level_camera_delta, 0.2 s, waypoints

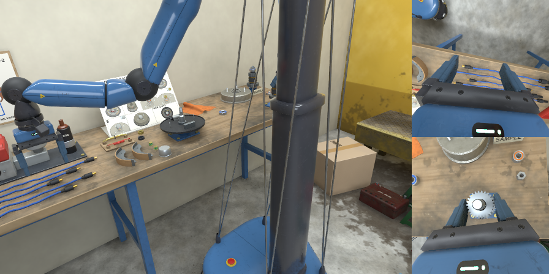R 374 435 1573, -38 82 42, 74 0 67, 59. L -507 387 710, 0 100 0, -79 0 -61, 94. Base. Camera 569, -3 43 90, 100 8 0

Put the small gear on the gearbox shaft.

R499498500500498500490 L499500499 B500500501
